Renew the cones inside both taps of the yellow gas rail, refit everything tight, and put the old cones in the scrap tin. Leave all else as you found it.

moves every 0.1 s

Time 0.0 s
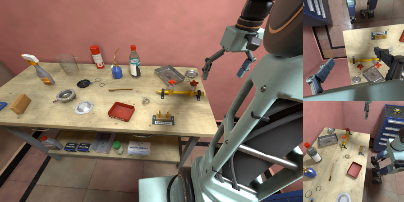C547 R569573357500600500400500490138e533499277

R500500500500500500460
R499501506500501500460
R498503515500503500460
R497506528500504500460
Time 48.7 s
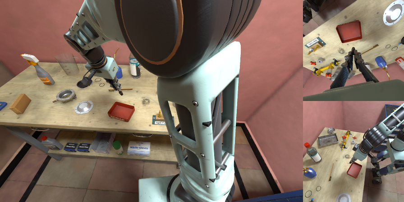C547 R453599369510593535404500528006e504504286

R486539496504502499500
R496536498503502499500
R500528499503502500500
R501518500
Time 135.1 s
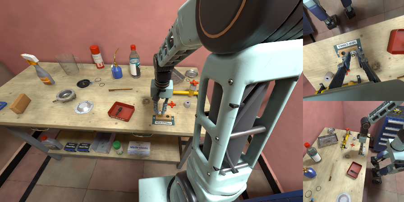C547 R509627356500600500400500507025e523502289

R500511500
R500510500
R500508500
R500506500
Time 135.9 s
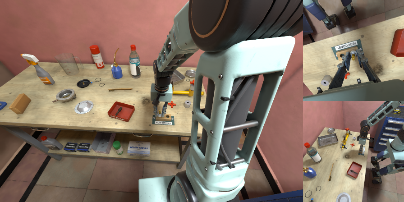C547 R509632356500600500400500507025e522503292

hold
hold
hold
R500498500
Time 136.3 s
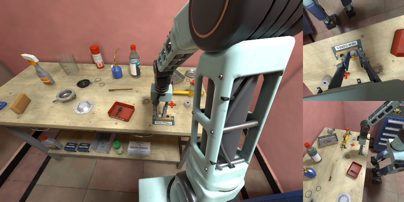C547 R509632356500600500400500507031e522503292

R500489500
R500479500
R500470500
R501466502
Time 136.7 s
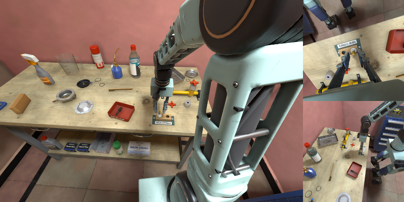C547 R509621356500600500400500507031e523501287

R505468512
R510475524500500500489
R516482537
R520486546
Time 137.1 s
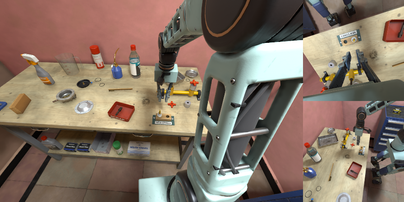C547 R514611369500600500400500507020e524501288

R521488550
R521489549
R521489548501499500500
R521489549e500518537
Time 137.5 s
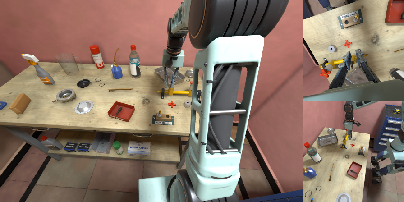C547 R523606390500600500400500506020e524508305

R519492545
R515497539
R511507526
R506517513
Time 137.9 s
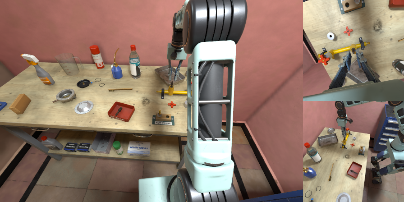C547 R530607404500600500400500506020e525517318

R501519505
R500516501
R500509500
R500503500500500500500
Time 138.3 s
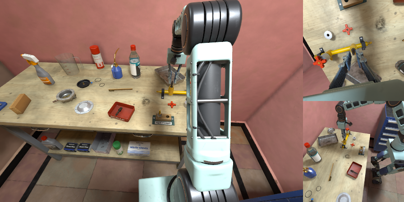C547 R530613405500600500400500506020e525518321

hold
R499500500500500500487
hold
hold
hold
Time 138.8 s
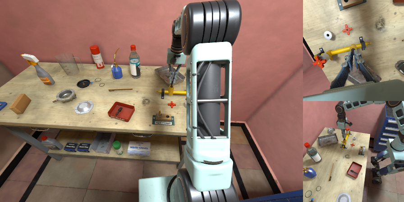C547 R530613405500600500400500506007e525518321

hold
hold
R500491500500500500497
R501482500
R501474500501501500500
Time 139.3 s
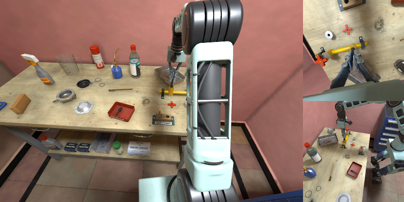C547 R530609405500600500400500506006e525518320

R500471500502501500500
R498469499503502500500
R495470497505503500500
R483478490505503499500
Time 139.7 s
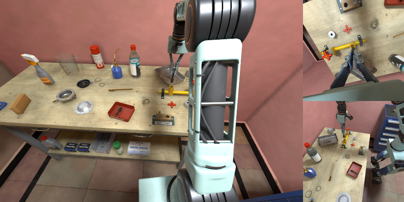C547 R529596405500600505400499509006e525513314

R471487483505503499500
R461494478505503499500
R457498475505503499500
R455500475505503499500
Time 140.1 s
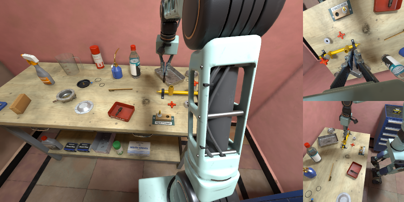C547 R513592396502599513401500514006e521506300

R455500475505503500500
R455500474504503500500
R456500474504503499500
R455500475505503499500
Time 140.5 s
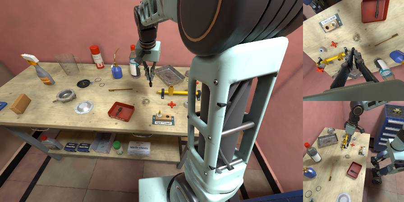C547 R493593384504598521402500519006e518502289

R455499475505503500500
R456499474504504500500
R455501474504504499500
R456507475504503499500
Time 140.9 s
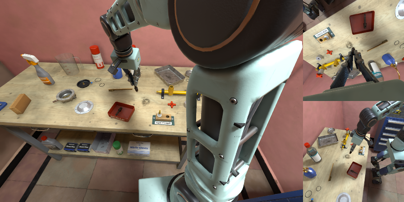C547 R473593373507596528403500524006e515501283

R459514477505503499500
R467526481505503499500
R475536486505503499500
R487540493504503499500
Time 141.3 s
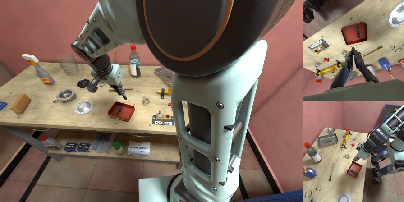C547 R458603364510593535404500528006e508503284

R496536498504503499500
R501526500504502500500
R501517500503502500500
R500507500
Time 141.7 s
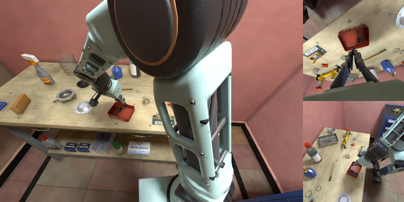C547 R457615364513591539405499532006e503505286

R500502501
hold
hold
R500508500
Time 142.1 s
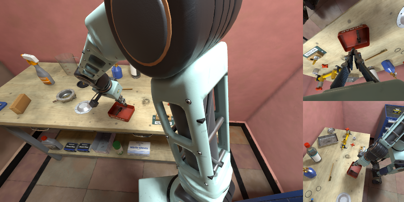C547 R457616364513591540405499532006e503505286

R500516500
R500521499
R499520497498500500500
R498516493493500502500
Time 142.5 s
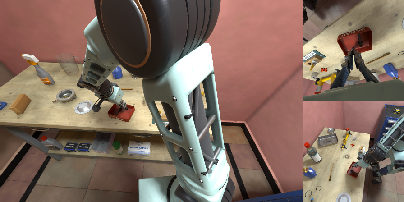C547 R457625364513591539405500533006e499507289

R496512490488500504500
R497513489486500505500
R497515491485500505500
R497515493485500505505
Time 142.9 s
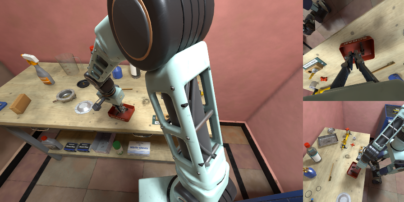C547 R456630359507598521405500533007e501509295

R498515494485500505500
R498514496487500505500
R499511497489500504511
R500507498
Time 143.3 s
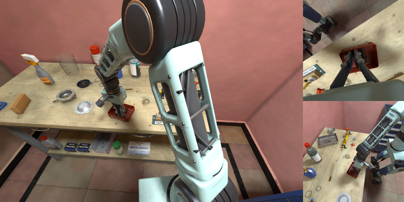C547 R455635357501600502405500533013e502512304

R500502499498500501500
hold
hold
hold
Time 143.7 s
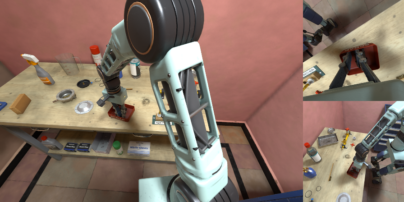C547 R455636357500600500405500533018e502513305

hold
hold
R500491500
R500482500
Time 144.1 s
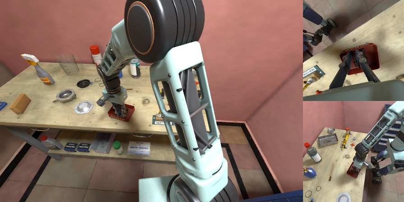C547 R455636357500600500405500533018e503512304

R504475500500498500500
R510474500500496500503
R524479499500495500503
R538486499500495500500
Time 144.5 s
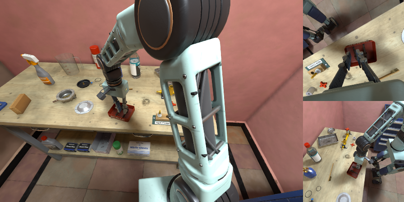C547 R460624357500600500404500528021e508508299

R547489500500494500500
R550491499499494500500
R549492498499494499500
R550492499500494499500
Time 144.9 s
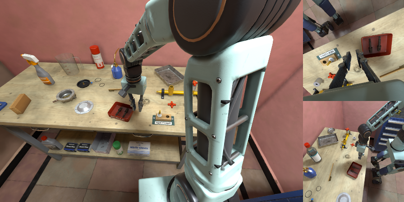C547 R481620357499600500402499519021e518503291

R550491499500494499500
R548492499500494499500
R543496499499494499500
R535500499499495500500
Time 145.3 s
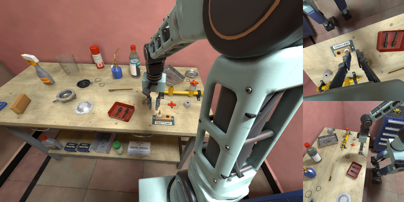C547 R502617356500600500400500510021e524500285

R523505500500497499500
R511508500
R503506500
R501502500500500500500
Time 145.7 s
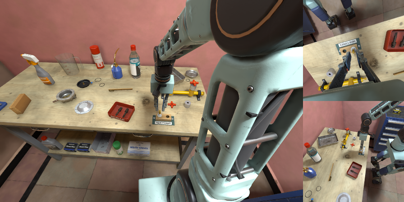C547 R509619356500600500400500507021e525500284

hold
hold
R499506500
R500511500
